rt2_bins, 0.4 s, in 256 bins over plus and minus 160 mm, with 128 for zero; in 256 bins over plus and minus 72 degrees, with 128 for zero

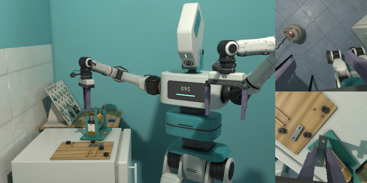R 256 -565 206, 1 0 -100, -41 -91 -1, 21. L 353 263 300, 0 0 -100, 0 -100 0, 128. Base. Camera 1494 613 607, -82 -55 -18, -55 83 -1

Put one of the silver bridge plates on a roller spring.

0 41 99 128 128 128 83 255 128 128 128 128 128 128 0 128 128 128
